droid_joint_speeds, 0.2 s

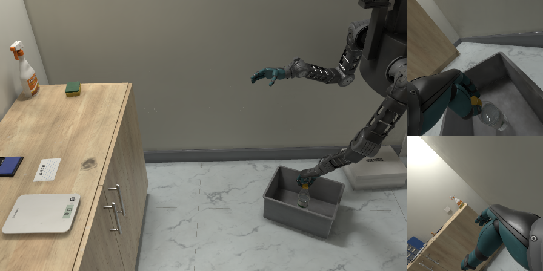R joints -7 20 -12 130 -7 -38 108, 545 -161 810, 69 71 -16, 72 -70 0, 90, tips 15 -6 124, 21 99 126, 4 99 126, -13 99 122. L joints 25 8 -109 51 -28 -37 112, 295 5 223, -1 -1 -100, -93 37 0, 20, tips 13 -31 124, 23 -62 125, 5 -69 125, -10 -43 56. Torso joints 130. Base. Camera 964 1554 1804, -5 -79 -61, -100 9 -3

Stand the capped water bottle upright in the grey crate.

[0.00, 0.00, 0.00, 0.00, 0.00, 0.00, 0.00, 0.05, 0.000, 0.000, 0.000, 0.000, 0.000, 0.000, 0.000, 0.000, 0.000, 0.000, 0.000, 0.000, -0.05, -0.10, 0.02, -0.22, -0.08, 0.09, 0.08, 0.95, 0.008, -0.001, 0.004, -0.001, 0.006, -0.003, 0.000, 0.000, 0.000, 0.000, 0.000, 0.000, 0.000, 0.000, 0.000, 0.00]
